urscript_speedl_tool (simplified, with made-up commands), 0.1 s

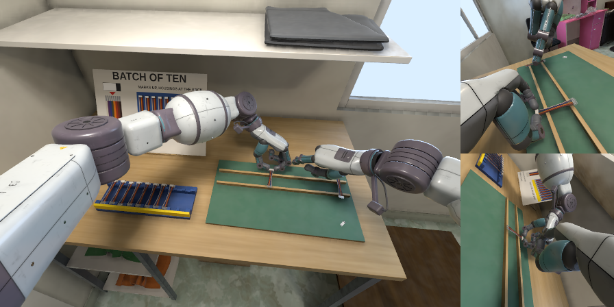R 278 524 436, 11 90 41, -79 -17 59, 0, tips 44 96 117, 40 136 150, 8 49 80. L 150 615 518, 2 95 -31, -99 6 11, 3, tips 24 -41 133, 27 -73 136, 8 -56 79. Base. Head 0 46. Camera 631, 0 72 70, 100 0 0

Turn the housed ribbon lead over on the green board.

right: speedl(in_tool([0.000, 0.000, 0.000, 0.00, 0.00, 0.00]), a=5)
right: rq_move(255)
right: set_thumb([0.000, 0.000, 0.000])
right: set_index([0.000, 0.000, 0.000])
right: set_middle([0.000, 0.000, 0.000])
left: speedl(in_tool([0.010, -0.001, -0.031, 0.00, 0.00, 0.00]), a=5)
left: rq_move(255)
left: set_thumb([0.000, 0.000, 0.000])
left: set_index([0.000, 0.000, 0.000])
left: set_middle([0.000, 0.000, 0.000])
set_base([0.000, 0.000, 0.00])
set_head([0.00, 0.00])
